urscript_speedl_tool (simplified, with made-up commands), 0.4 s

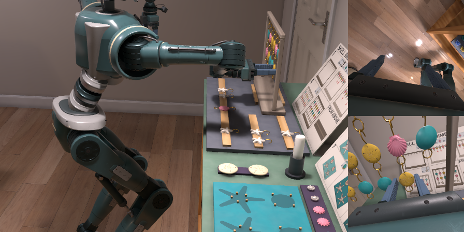R 389 563 1691, 100 -2 -4, -4 1 -100, 44. L -103 592 2212, 0 100 0, 42 0 -91, 110. Base. Camera 722, 1 41 91, 100 -2 0

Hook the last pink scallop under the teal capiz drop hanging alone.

right: speedl(in_tool([0.002, 0.000, -0.030, 0.00, -0.15, 0.00]), a=5)
right: rq_move(154)
left: speedl(in_tool([0.000, 0.000, 0.000, 0.00, 0.00, 0.00]), a=5)
left: rq_move(0)
set_base([0.000, 0.000, 0.000])
